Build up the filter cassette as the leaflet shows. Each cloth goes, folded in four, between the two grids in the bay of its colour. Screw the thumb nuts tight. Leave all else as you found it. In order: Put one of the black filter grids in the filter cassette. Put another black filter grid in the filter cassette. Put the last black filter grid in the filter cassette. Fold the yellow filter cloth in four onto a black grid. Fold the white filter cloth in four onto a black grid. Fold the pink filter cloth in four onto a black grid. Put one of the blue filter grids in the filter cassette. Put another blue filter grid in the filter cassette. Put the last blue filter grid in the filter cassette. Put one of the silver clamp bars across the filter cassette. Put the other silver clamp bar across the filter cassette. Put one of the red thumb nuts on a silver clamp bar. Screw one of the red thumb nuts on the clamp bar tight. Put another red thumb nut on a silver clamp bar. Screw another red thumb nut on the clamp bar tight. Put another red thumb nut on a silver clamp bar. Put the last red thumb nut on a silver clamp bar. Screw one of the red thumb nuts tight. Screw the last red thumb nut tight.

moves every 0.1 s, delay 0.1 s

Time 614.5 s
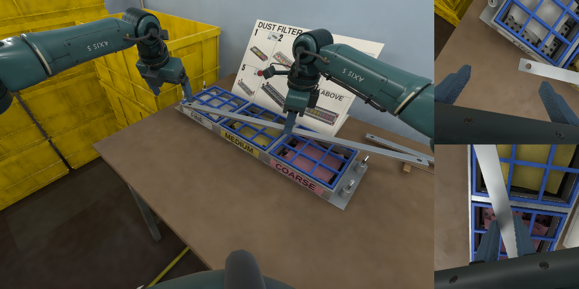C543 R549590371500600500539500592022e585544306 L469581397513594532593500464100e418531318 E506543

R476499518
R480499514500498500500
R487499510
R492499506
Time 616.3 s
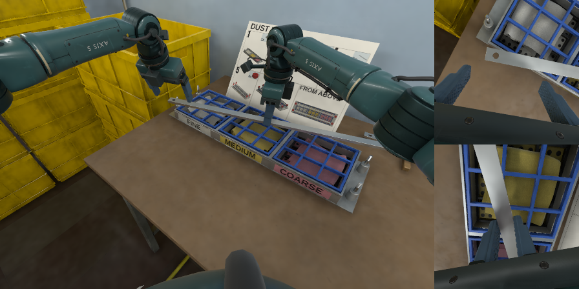C543 R540590378500600500536500593022e569542310 L469581397513594532593500464100e417531320 E506543

B521536466
B522537466
B522538466
B522538466
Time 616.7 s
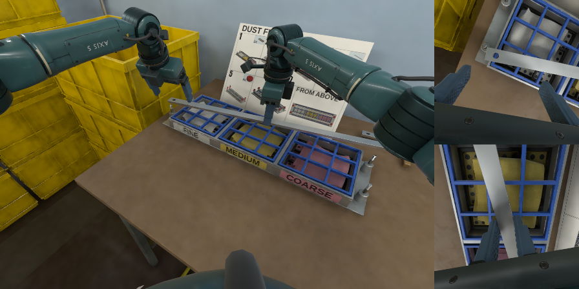C543 R540590378500600500536500593022e569542310 L469581397513594532593500464100e417531320 E506543

B521537466
B521535467
B519533470
B518531472
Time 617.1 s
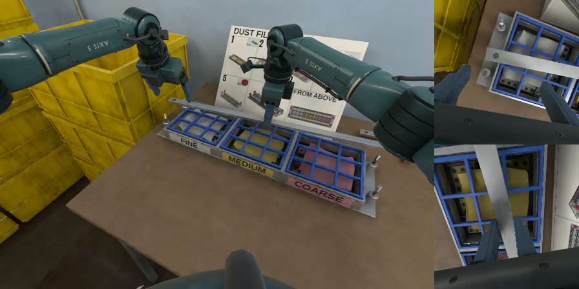C543 R540590378500600500536500593022e569542310 L469581397513594532593500464100e417531320 E506543

B516528475
B514524478
B511520481
B509516485
